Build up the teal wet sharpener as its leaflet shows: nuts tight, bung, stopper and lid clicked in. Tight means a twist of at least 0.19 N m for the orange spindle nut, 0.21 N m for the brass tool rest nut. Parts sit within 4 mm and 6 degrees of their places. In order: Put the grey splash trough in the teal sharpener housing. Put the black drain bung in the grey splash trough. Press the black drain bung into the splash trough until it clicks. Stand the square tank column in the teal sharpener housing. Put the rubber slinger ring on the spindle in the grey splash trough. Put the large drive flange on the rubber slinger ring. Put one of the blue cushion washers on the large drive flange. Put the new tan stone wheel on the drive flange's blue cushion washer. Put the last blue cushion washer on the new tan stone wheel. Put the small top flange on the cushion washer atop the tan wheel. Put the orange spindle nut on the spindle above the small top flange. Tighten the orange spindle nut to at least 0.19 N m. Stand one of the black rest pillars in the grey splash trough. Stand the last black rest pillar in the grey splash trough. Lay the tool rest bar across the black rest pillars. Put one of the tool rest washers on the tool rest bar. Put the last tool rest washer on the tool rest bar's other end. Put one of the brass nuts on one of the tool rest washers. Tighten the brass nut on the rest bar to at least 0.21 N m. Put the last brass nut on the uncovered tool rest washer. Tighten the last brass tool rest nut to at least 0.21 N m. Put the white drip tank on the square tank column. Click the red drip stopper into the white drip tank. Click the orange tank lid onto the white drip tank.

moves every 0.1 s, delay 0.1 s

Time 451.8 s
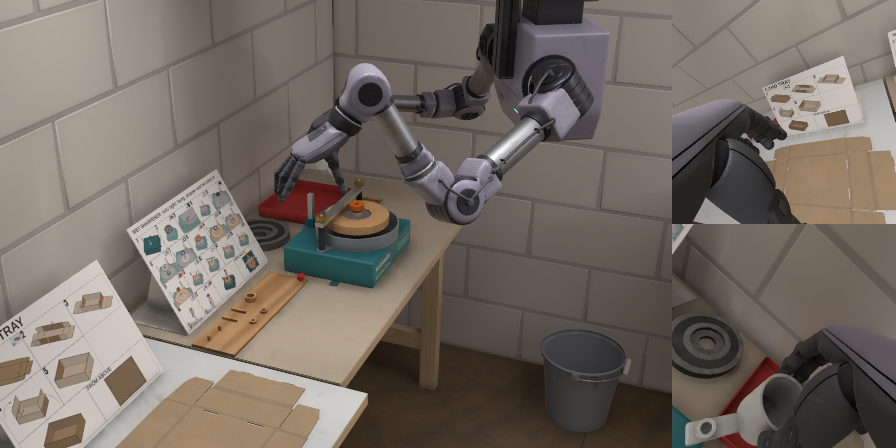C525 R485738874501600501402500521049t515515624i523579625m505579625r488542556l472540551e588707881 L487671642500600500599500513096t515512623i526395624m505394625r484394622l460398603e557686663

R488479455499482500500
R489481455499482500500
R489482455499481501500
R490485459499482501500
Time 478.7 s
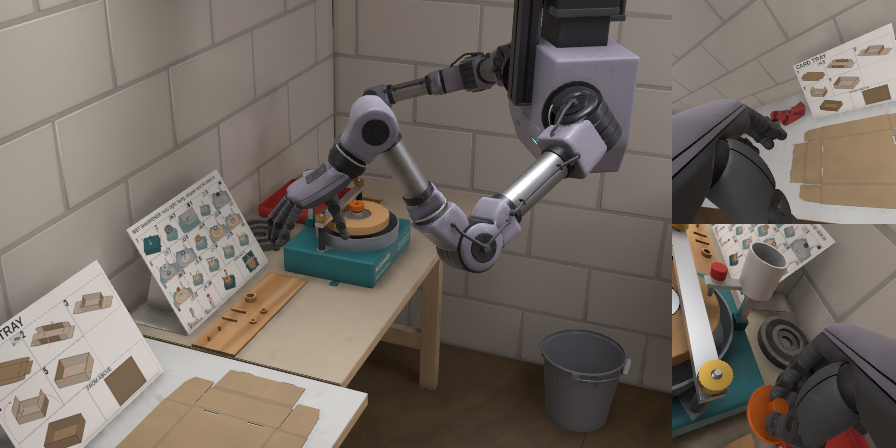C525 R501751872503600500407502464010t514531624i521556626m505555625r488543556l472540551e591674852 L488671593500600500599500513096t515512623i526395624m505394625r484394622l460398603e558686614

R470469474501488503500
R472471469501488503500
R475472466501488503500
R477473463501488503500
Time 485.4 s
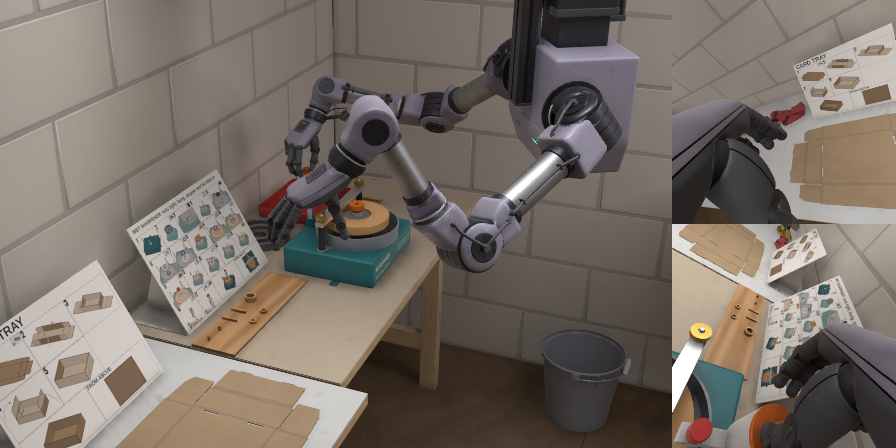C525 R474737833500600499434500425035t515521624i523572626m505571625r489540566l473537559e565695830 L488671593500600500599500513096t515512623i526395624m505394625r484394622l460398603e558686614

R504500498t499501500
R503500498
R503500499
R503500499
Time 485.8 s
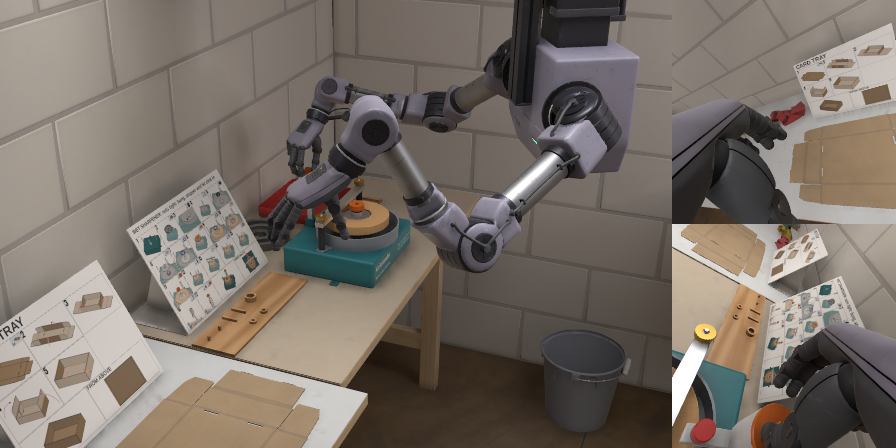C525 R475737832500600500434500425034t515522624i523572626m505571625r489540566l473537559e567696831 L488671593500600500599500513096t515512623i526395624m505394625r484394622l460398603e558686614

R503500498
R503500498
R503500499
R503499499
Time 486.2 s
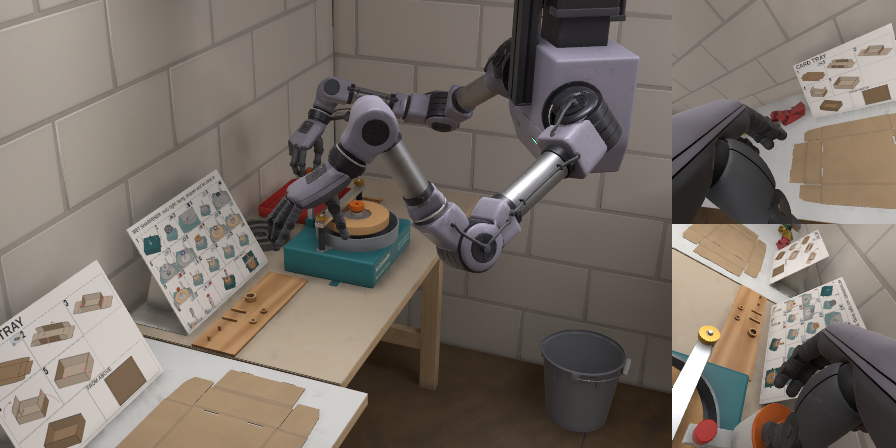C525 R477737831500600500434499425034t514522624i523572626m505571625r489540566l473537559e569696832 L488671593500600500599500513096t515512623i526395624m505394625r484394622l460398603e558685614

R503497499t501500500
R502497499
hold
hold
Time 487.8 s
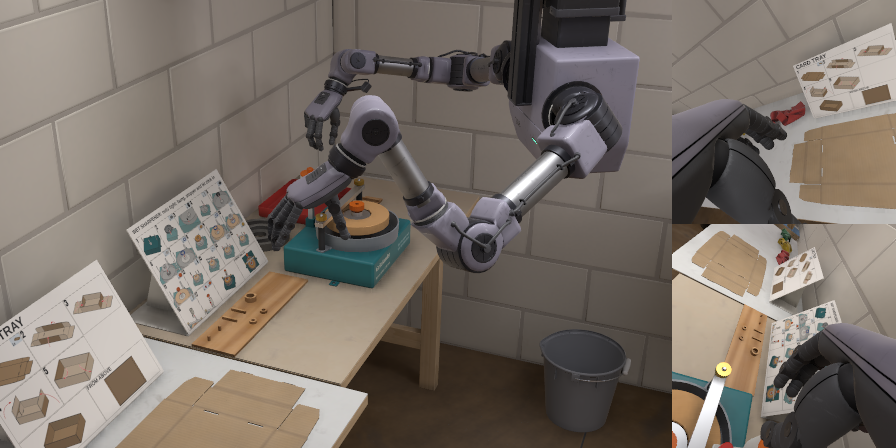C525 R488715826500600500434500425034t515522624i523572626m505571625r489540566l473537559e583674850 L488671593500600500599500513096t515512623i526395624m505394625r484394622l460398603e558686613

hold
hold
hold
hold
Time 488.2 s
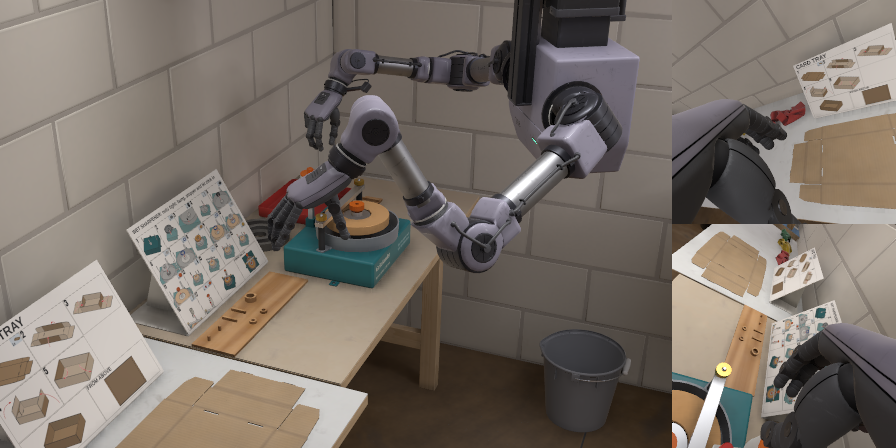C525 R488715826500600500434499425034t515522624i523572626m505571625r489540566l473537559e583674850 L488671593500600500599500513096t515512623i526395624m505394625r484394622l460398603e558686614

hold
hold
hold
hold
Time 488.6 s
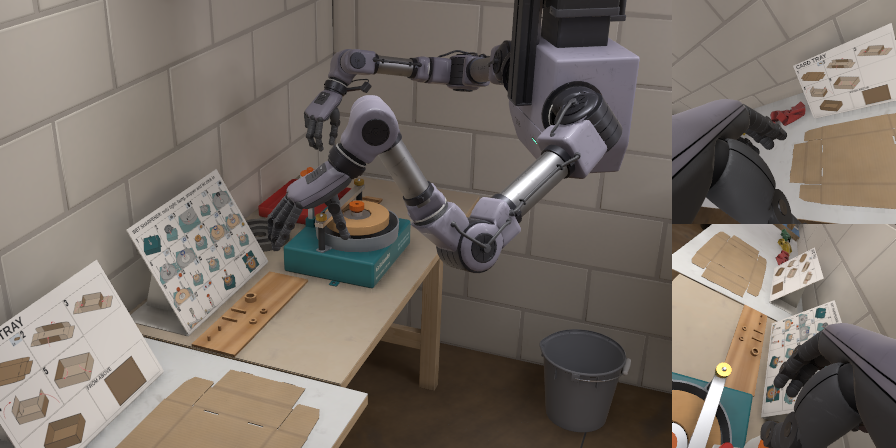C525 R488715826500600500434499425034t515522624i523572626m505571625r489540566l473537559e583674850 L488671593500600500599500513096t515512623i526395624m505394625r484394622l460398603e558686614

done
